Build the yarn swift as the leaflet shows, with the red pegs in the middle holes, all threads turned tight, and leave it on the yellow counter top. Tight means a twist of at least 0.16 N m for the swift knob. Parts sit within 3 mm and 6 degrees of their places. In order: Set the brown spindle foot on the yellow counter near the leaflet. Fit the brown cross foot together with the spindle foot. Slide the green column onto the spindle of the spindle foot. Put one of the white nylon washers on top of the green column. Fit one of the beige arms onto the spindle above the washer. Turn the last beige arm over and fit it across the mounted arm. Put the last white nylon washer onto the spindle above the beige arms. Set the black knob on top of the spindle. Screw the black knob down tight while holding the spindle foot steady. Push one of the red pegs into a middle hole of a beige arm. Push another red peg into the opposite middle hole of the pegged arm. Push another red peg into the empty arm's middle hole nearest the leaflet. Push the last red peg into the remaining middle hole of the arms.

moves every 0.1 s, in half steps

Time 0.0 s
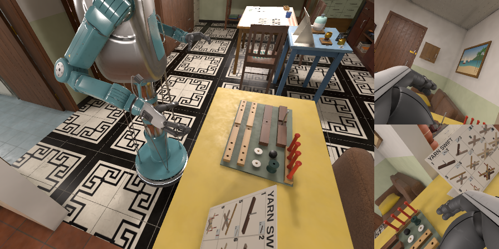C543 R490606371583535543533530411096t515488623i521606624m504606625e383581415 L513596514514526404406534496096t515512623i521394624m504394625e428582600

hold
R500504500 L500504500
R500514500e498512499 L500514500e505508506
R500526500e500524497 L500528500e508520509
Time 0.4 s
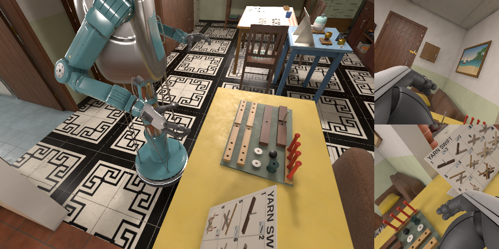C543 R490608371583535543533530411096t515488623i521606624m504606625e383582415 L513598514514526404406534496096t515512623i521394624m504394625e428582600

R500538500e500534497 L502540501e508532509
R500548500e500538497 L500548500e506538505
R500556500e501540498 L500556500e508542503
R500550500e501538498 L500550500e506540502
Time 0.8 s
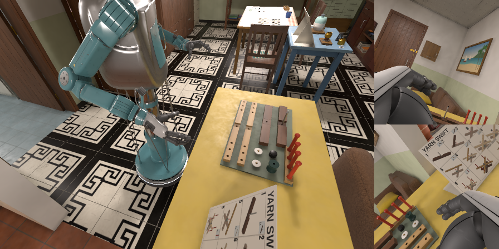C543 R490619371583535543533530411096t515488623i521606624m504606625e382590414 L514609514514526404406534496096t515512623i521394624m504394625e429590601

R500544500e501536498 L500542500e505538504
R500542500e501536498 L500540500e505538504
R500542500e501536498 L500542500e505538504
R500542500e500536500 L500542500e505538504
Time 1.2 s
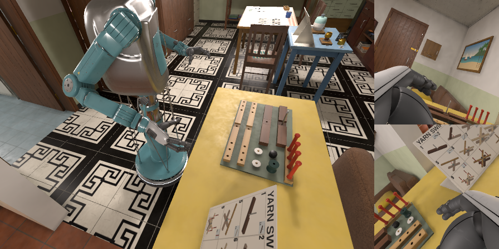C543 R490628371583535543533530411096t515488623i521606624m504606625e383598414 L514618514514526404406534496096t515512623i521394624m504394625e430598602

R500544500e500536500 L500544500e505538504
R500542500e500534500 L500542500e505538504
R500540500e501532498 L500540500e505536504
R500538500e501532498 L500538500e505536504
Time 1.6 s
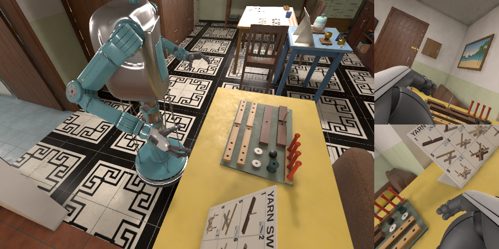C543 R490637371583535543533530411096t515488623i521606624m504606625e383605414 L514627514514526404406534496096t515512623i521394624m504394625e431606603

R500540500e501532498 L498540499e505536504
R500536500e501530498 L500536500e505534506
R500526500e498526499 L500526500e506530509
R500512500 L500512500e505516506
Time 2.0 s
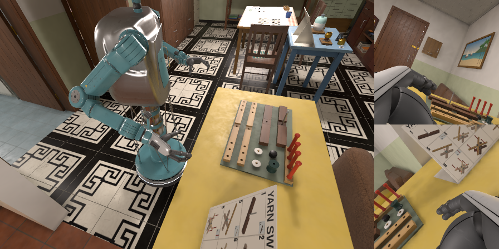C543 R490644371583535543533530411096t515488623i521606624m504606625e383611414 L514634514514526404406534496096t515512623i521394624m504394625e432613604

hold
hold
hold
hold
hold
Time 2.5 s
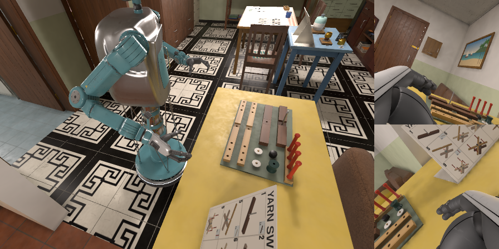C543 R490643371583535543533530411096t515488623i521606624m504606625e383612414 L513633514514526404406534496096t515512623i521394624m504394625e433614604

B500500499
B501498493
B503494484
B505490474
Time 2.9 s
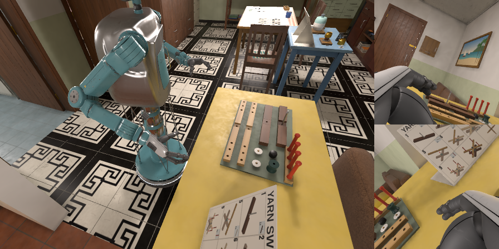C543 R487643367585535540530530410096t515488623i521606624m504606625e381612414 L515633509510526404406534499096t515512623i521394624m504394625e436614603

B506486464
B507483455
B508480447
B509478440
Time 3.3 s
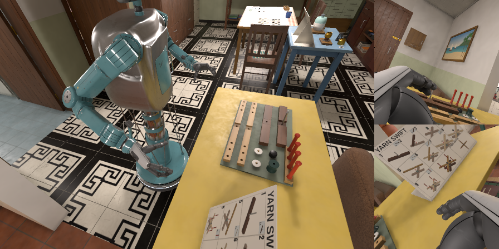C543 R472643352590535527517530406096t515488623i521606624m504606625e375612414 L521634488496526403407534513096t515512623i521394624m504394625e455614594

B510476434
B511474429
B511472426
B511471424
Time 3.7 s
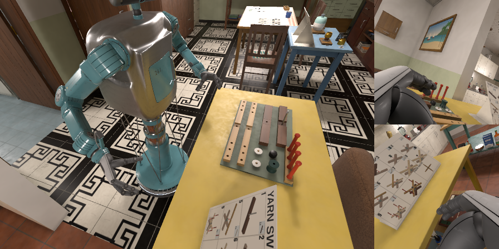C543 R445643334593535506495530405096t515488623i521606624m504606625e365612416 L523634456475526407412534533096t515512623i521394624m504394625e482614574

B511471423
B511471423
B511472424
B511473427
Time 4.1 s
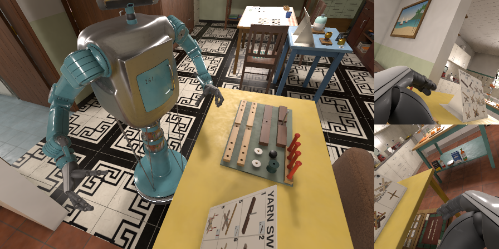C543 R413643322592535484473530409096t515488623i521606624m504606625e354612420 L518634422453526415423534553096t515512623i521394624m504394625e506614546

B511475432
B510477437
B508479443
B507482451
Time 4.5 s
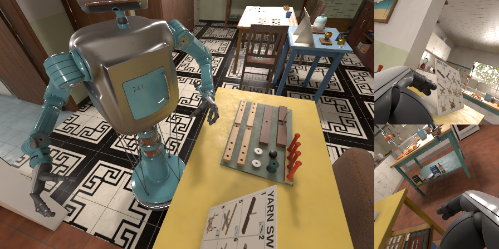C543 R386644318588535467456530416096t515488623i521606624m504606625e346612426 L508634396438526426434534567096t515512623i521394624m504394625e520614519

B507485460
B506488469
B504492478
B502496488
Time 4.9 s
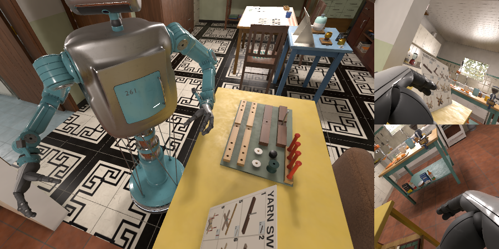C543 R373644318584535459449530420096t515488623i521606624m504606625e343612429 L501634385432526432440534573096t515512623i521394624m504394625e525614504

hold
hold
hold
hold
hold
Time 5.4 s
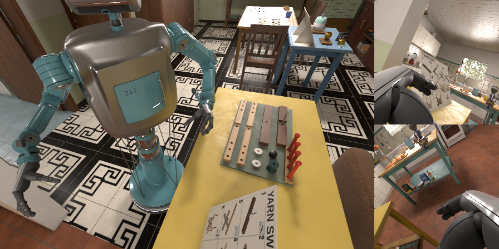C543 R373643318584535459448530420096t515488623i521606624m504606625e343612430 L501634385432526432440534573096t515512623i521394624m504394625e526614504

hold
L501500496502500501500
L500498487506500502500
L500496477509502504500
L501492468511502506500
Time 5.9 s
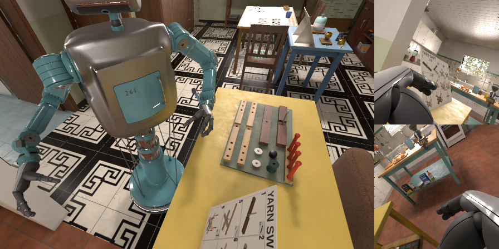C543 R373643318584535459448530420096t515488623i521606624m504606625e343612430 L501633382431527433440531574096t515512623i521394624m504394625e527614501

L503490462515500506500
L505488456518496506500
L509484452521494506500e531504456
L514480451522492507500e541496448
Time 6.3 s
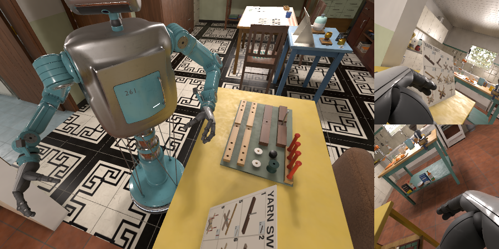C543 R373643318584535459448530420096t515488623i521606624m504606625e343612430 L502631373430532436438518576096t515512623i521394624m504394625e533616493

L522476451521486506500e545490446
L526472455521482506500e541486446
L534466458519476504500e541480446
L538462463516472502500e540476447
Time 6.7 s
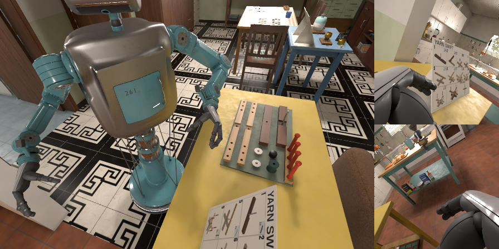C543 R373643318584535459448530420096t515488623i521606624m504606625e343612430 L508625363437539433428504569096t515512623i521394624m504394625e542613482

L544458468513470500500e537472450
L546454475510468500500e535468454
L546454482504468501500e532468461
L544454488502470501500e528468466
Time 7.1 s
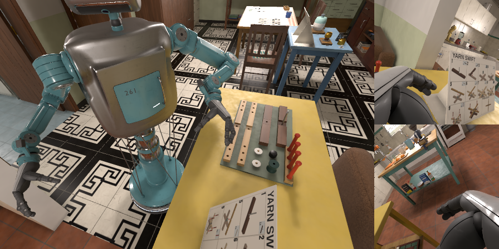C543 R373644318584535459448530420096t515488623i521606624m504606625e343612430 L518616357454544423414500551096t515512623i521394624m504394625e549606472

L540458493500472500500e522470471
L532462497497476500500e517474478
L526470499496482499500e512480484
L517480500497488500500e508486489
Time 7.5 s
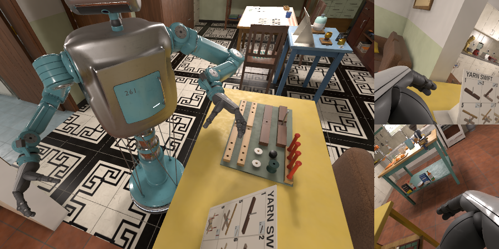C543 R373644318584535459448530420096t515488623i521606624m504606625e343612430 L526608356468543415407500535096t515512623i521394624m504394625e553601467

L510488500500492500500e504492491
hold
hold
hold
hold
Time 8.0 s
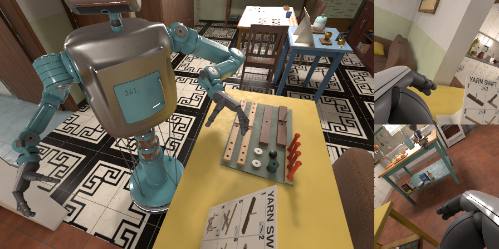C543 R373643318584535459448530420096t515488623i521606624m504606625e343612430 L527606356471543414405500532096t515512623i521394624m504394625e554600466

L516500512501502498500t500499500i500501500m500502500
L532500527505502496500t500493501i500507501m500507500
L555498546510502497500t500489501i500512501m500512500
L573498560514502495500t500485501i500514501m500512500
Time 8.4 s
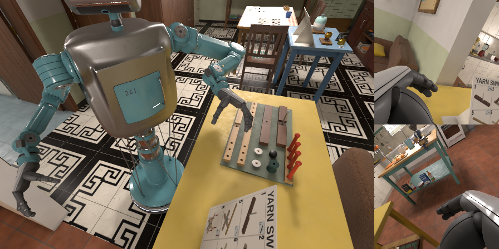C543 R373643318584535459448530420096t515488623i521606624m504606625e343612430 L534607361471546416406500533089t515506624i521402625m504401625e555593475

L584496568515502494500t500487500i500512500m500512500
L586498569515502494500t500497500i500501500m500501500
L586498569516502495500t500486500i500508500m500506500
L588498569516502495500t500496500i500504500
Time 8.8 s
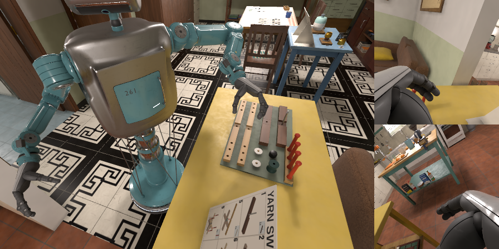C543 R373643318584535459449530420096t515488623i521606624m504606625e343612430 L552607376472557423406500535069t515494625i521411626m504409625e553574493

L588498569515500494500i500503500
L586498569515500494500t500496500i500503500m500503500
L586498569516502495500t500502500i500500499
L586498569516502495500t500502500e475452526
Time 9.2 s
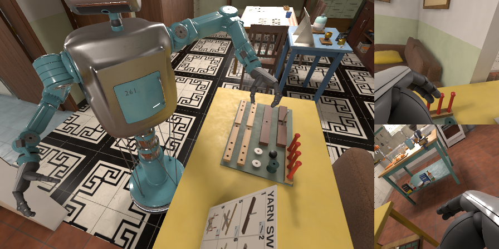C543 R373643318584535459448530420096t515488623i521606624m504606625e343612430 L570606391473566430407500536057t515488625i521417625m504415625e547560503

L586498569516502495500i500498500e481458516
L586498569516502495500
L587498568516502492500
L585500566516502492500
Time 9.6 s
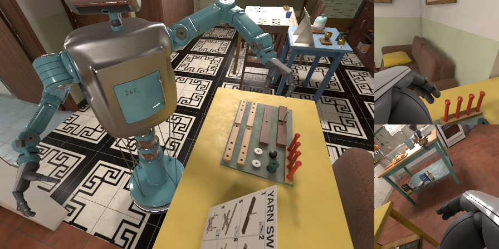C543 R373643318584535459448530420096t515488623i521606624m504606625e343612430 L589606406476575438407501537061t515491624i521415625m504415625e543552506

L582508567515502494500
L580520567514502495500
L571546558514502495500
L561568548514502495500
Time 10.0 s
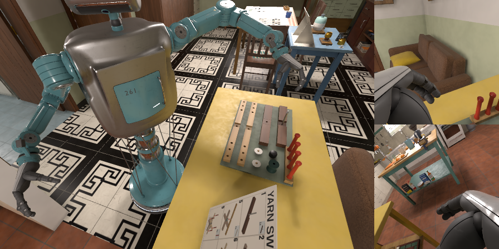C543 R373643318584535459449530420096t515488623i521606624m504606625e343612430 L606611420478581446407500538061t515491624i521415625m504415625e545557505

L547588538511502496500
L534600528507500498500
L526606522505500496500
L523606520505500496500
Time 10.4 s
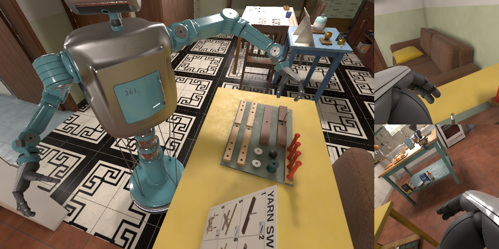C543 R373643318584535459448530420096t515488623i521606624m504606625e343612430 L615631426479585451408500539061t515491624i521415625m504415625e549566501

L523604520504500498500
L521600518504500498500
L516580515504500498500
L510554510504500498500
